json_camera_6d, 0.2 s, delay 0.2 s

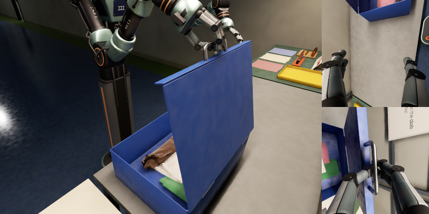R 150 -161 492, 75 66 6, 45 -45 -77, 0, tips 0 -4 144, 12 0 146, -12 0 145. L 346 -304 973, 16 99 4, -66 8 75, 126, tips 0 75 146, 12 -74 147, -12 -74 147. Base. Camera 1458, 0 -84 -54
{"right": {"position": [0.150, -0.161, 0.492], "rotation": [0.478, -0.609, 0.633, 0.453, -0.446, -0.772], "gripper": 0.000, "thumb": [0.000, -0.004, 0.144], "index": [0.012, 0.000, 0.146], "middle": [-0.012, 0.000, 0.145]}, "left": {"position": [0.346, -0.304, 0.973], "rotation": [-0.733, 0.148, -0.664, -0.660, 0.081, 0.747], "gripper": 0.126, "thumb": [0.000, 0.075, 0.146], "index": [0.012, -0.074, 0.147], "middle": [-0.012, -0.074, 0.147]}, "base": [0.000, 0.000, 0.000]}

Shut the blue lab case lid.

{"right": {"position": [0.118, -0.167, 0.524], "rotation": [0.460, -0.608, 0.648, 0.427, -0.488, -0.761], "gripper": 0.000, "thumb": [0.000, 0.014, 0.134], "index": [0.012, -0.015, 0.138], "middle": [-0.012, -0.011, 0.138]}, "left": {"position": [0.346, -0.304, 0.974], "rotation": [-0.733, 0.147, -0.664, -0.660, 0.082, 0.747], "gripper": 0.126, "thumb": [0.000, 0.075, 0.145], "index": [0.012, -0.074, 0.147], "middle": [-0.012, -0.073, 0.147]}, "base": [0.000, 0.000, 0.000]}
